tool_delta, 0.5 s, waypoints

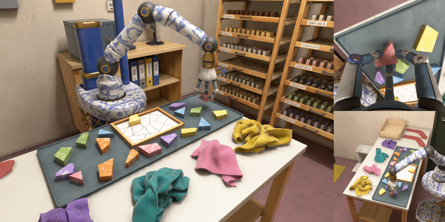R 198 451 999, 1 100 0, -20 0 -98, 33, tips 0 -25 146, 21 12 146, -21 12 146. Base. Camera 531, 0 48 88, 100 1 0

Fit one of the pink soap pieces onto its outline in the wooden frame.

R343596495500499436485t500506498i493496497m507496497 B500500500
